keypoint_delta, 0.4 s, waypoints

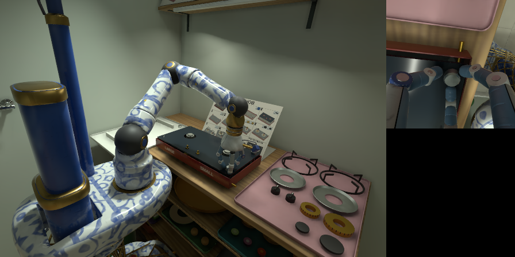R 165 438 666, 0 100 0, -92 0 -39, 31, tips 0 -23 146, 21 12 147, -20 12 146. Base. Camera 527, 2 38 92, 100 -4 0

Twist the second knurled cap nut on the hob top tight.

R500500500482501528518501473t500497501i501501500m499500500
